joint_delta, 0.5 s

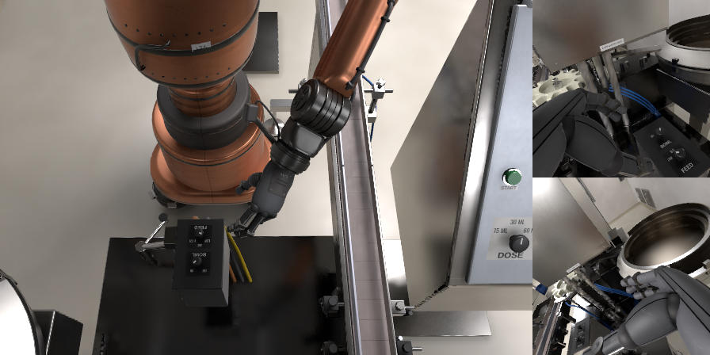R joints 31 15 -13 130 -86 -54 117, 430 -278 1288, 38 90 -24, 86 -43 -28, 81, tips 13 -10 103, 18 89 104, 3 90 105, -11 90 102. L joints 42 66 47 81 -39 16 5, 634 152 1128, 0 -59 -81, -100 8 -5, 60, tips 12 -3 105, 20 -76 105, 6 -76 105, -9 -34 55. Torso joints 360. Camera 934 195 1842, -45 1 -89, 1 100 0

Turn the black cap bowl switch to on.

done
